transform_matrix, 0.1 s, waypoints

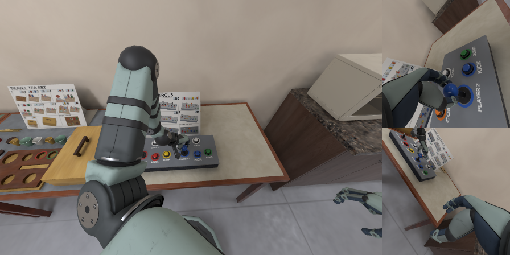R 392 -257 1133, 0 1 -100, 65 76 0, 53, tips 13 6 105, 20 72 105, 5 72 105, -8 34 55. L 394 299 918, 0 0 -100, -99 12 0, 26, tips 14 -20 104, 21 -59 106, 5 -59 105, -8 -35 48. Base. Head 36 49. Camera 117 46 1519, 53 39 -76, 59 -81 0
right matrix: -0.764 0.645 0.000 0.392 0.645 0.764 0.005 -0.257 0.003 0.004 -1.000 1.133; gripper: 0.053; thumb: 0.013 0.006 0.105; index: 0.020 0.072 0.105; middle: 0.005 0.072 0.105; ring: -0.008 0.034 0.055
left matrix: -0.125 -0.992 -0.004 0.394 -0.992 0.125 -0.001 0.299 0.001 0.004 -1.000 0.918; gripper: 0.026; thumb: 0.014 -0.020 0.104; index: 0.021 -0.059 0.106; middle: 0.005 -0.059 0.105; ring: -0.008 -0.035 0.048
base: 0.000 0.000 0.000
head: 0.630 0.858

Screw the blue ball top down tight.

right matrix: -0.772 0.636 0.000 0.392 0.636 0.772 -0.002 -0.258 -0.001 -0.001 -1.000 1.133
left matrix: -0.709 -0.705 -0.004 0.394 -0.705 0.709 -0.007 0.299 0.008 -0.002 -1.000 0.918; gripper: 0.012; thumb: 0.014 -0.042 0.097; index: 0.019 -0.046 0.102; middle: 0.005 -0.048 0.101; ring: -0.008 -0.036 0.047
head: 0.621 0.858
